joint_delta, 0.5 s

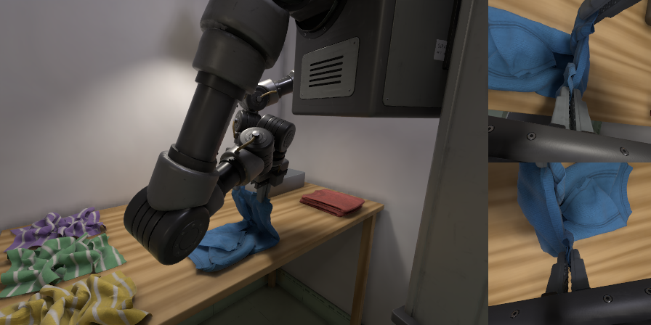R joints 83 -19 -114 66 -57 9 -18, 442 157 152, -11 19 -98, -27 94 21, 6. L joints 4 26 -54 139 1 -103 77, 323 130 155, 41 -8 -91, 27 -94 20, 4. Torso joints 885. Base. Camera -255 431 391, 90 -38 -21, -38 -92 2

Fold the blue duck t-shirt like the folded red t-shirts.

R500514503514500492507501 L503491498494502500488502 B500500517
